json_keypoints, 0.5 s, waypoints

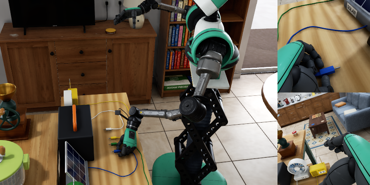R 457 -186 1288, 25 78 -57, 97 -22 12, 96, tips 15 -12 123, 21 106 124, 4 106 125, -13 107 122, -28 104 102. L 429 410 836, 49 14 -86, 27 -96 0, 9, tips 18 -30 106, 18 -64 107, 6 -43 74, -10 -40 66, -21 -39 60. Base. Camera 296 1630 1980, 3 -84 -54, -100 -6 4
{"right": {"points": [426.7, -279.8, 1356.1, 400.6, -173.0, 1280.7, 512.9, -198.3, 1295.1], "thumb": [14.9, -12.0, 123.1], "index": [21.1, 105.6, 124.2], "middle": [3.9, 106.3, 125.3], "ring": [-12.6, 106.7, 121.6], "little": [-28.1, 104.4, 102.2]}, "left": {"points": [369.3, 392.6, 938.7, 432.6, 395.8, 835.8, 424.7, 423.7, 835.9], "thumb": [18.4, -29.6, 105.6], "index": [17.8, -63.9, 106.8], "middle": [6.1, -43.4, 74.0], "ring": [-9.8, -40.1, 66.1], "little": [-21.5, -39.3, 59.8]}, "base": [0.0, 0.0, 0.000]}

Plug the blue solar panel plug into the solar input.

{"right": {"points": [429.3, -278.0, 1355.7, 402.9, -171.3, 1280.2, 515.3, -196.6, 1294.4]}, "left": {"points": [372.1, 393.3, 933.8, 433.7, 399.6, 830.5, 427.9, 420.3, 830.5], "thumb": [17.2, -34.4, 106.6], "index": [18.0, -57.6, 107.8], "middle": [6.1, -43.5, 74.2], "ring": [-9.8, -40.1, 66.8], "little": [-21.2, -39.3, 60.3]}, "base": [0.1, 0.1, 0.000]}
